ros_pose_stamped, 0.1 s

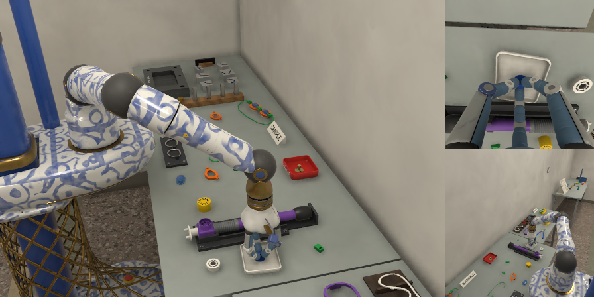R 382 -449 26, 0 1 -100, -82 57 0, 7, tips 0 -10 146, 10 6 146, -11 6 146. Base. Camera 47 -1231 819, 26 82 -50, 94 -33 -5
pose: {position: {x: 0.3819, y: -0.4486, z: 0.0262}, orientation: {x: -0.465, y: 0.886, z: 0.003, w: 0.002}}
gripper: {position: 0.0067}
thumb: {thumb_x: 0.0000, thumb_y: -0.0098, thumb_z: 0.1464}
index: {index_x: 0.0105, index_y: 0.0060, index_z: 0.1464}
middle: {middle_x: -0.0105, middle_y: 0.0059, middle_z: 0.1463}
base: {forward: 0.0000, left: 0.0000, turn_left: 0.000}

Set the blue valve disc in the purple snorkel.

pose: {position: {x: 0.3820, y: -0.4486, z: 0.0264}, orientation: {x: -0.464, y: 0.886, z: 0.003, w: 0.002}}
gripper: {position: 0.0000}
thumb: {thumb_x: 0.0000, thumb_y: 0.0005, thumb_z: 0.1411}
index: {index_x: -0.0027, index_y: -0.0015, index_z: 0.1388}
middle: {middle_x: 0.0027, middle_y: -0.0016, middle_z: 0.1388}
base: {forward: 0.0000, left: -0.0001, turn_left: 0.000}
